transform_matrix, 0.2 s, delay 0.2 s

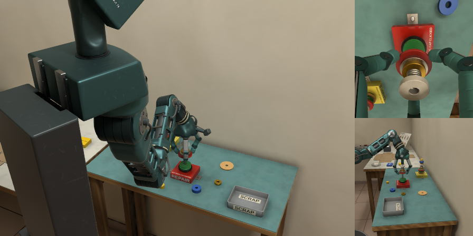R 496 221 106, 0 0 -100, -98 21 0, 50, tips 0 -33 152, 29 16 152, -30 17 152. Base. Camera -330 -638 949, 59 64 -50, 73 -68 -2
matrix: -0.206 -0.978 -0.001 0.496 -0.978 0.206 -0.002 0.221 0.002 0.000 -1.000 0.106; gripper: 0.050; thumb: 0.000 -0.033 0.152; index: 0.029 0.016 0.152; middle: -0.030 0.017 0.152
base: 0.000 0.000 0.000

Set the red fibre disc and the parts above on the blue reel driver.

matrix: -0.140 -0.990 -0.003 0.496 -0.990 0.140 -0.002 0.221 0.003 0.003 -1.000 0.146; gripper: 0.035; thumb: 0.000 -0.020 0.148; index: 0.012 0.007 0.146; middle: -0.013 0.008 0.146
